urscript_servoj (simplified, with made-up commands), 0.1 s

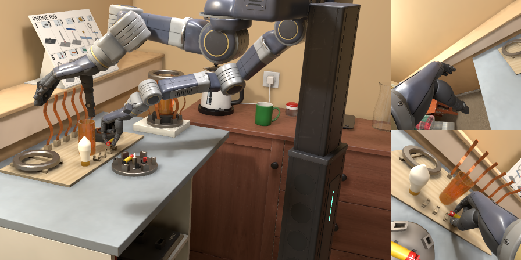R joints -3 49 -70 58 10 -51 55, 586 101 51, 13 4 -99, 95 29 13, 2, tips 14 35 125, 16 59 126, 6 45 65, -10 42 58, -22 41 53. L joints 10 94 84 120 -48 -101 -96, 312 518 321, 17 9 -98, -86 -47 -20, 96, tips 15 12 123, 21 -106 124, 4 -106 125, -13 -107 122, -28 -104 102. Torso joints 711. Base. Camera -532 1236 637, 53 -79 -32, -82 -57 4
right: servoj([-0.0609, 0.8554, -1.2266, 1.0088, 0.1778, -0.8868, 0.9586])
right: rq_move(250)
right: set_thumb([0.014, 0.035, 0.125])
right: set_index([0.016, 0.059, 0.126])
right: set_middle([0.006, 0.045, 0.065])
right: set_ring([-0.010, 0.042, 0.058])
right: set_little([-0.022, 0.041, 0.053])
left: servoj([0.1755, 1.6371, 1.4697, 2.1029, -0.8350, -1.7669, -1.6724])
left: rq_move(0)
left: set_thumb([0.015, 0.012, 0.123])
left: set_index([0.021, -0.106, 0.124])
left: set_middle([0.004, -0.106, 0.125])
left: set_ring([-0.013, -0.107, 0.122])
left: set_little([-0.028, -0.104, 0.102])
set_torso([0.711])
set_base([0.000, 0.000, 0.0000])

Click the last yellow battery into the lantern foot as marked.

right: servoj([0.0390, 0.8804, -1.2922, 1.0927, 0.3932, -0.8233, 0.6702])
right: rq_move(255)
right: set_thumb([0.016, 0.043, 0.123])
right: set_index([0.017, 0.052, 0.123])
right: set_middle([0.006, 0.044, 0.065])
right: set_little([-0.021, 0.041, 0.053])
left: servoj([0.1749, 1.6369, 1.4701, 2.1042, -0.8345, -1.7671, -1.6731])
set_base([0.000, 0.000, -0.0002])
